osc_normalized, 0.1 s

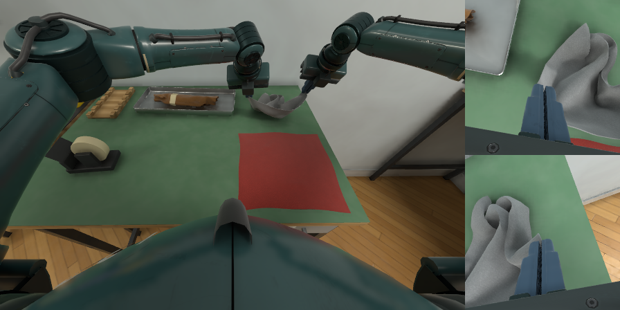R 646 -253 936, 48 4 -87, -10 -99 -10, 2. L 616 -54 937, 55 -12 -83, -8 -99 10, 1. Base. Head 0 50. Camera 106 0 1227, 64 0 -77, 0 -100 0

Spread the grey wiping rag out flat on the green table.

[-0.016, -0.010, 0.041, 0.004, -0.013, -0.021, 1.00, -0.004, 0.012, 0.044, -0.019, 0.000, 0.048, 0.98, 0.000, 0.000, 0.000, 0.000, 0.000]
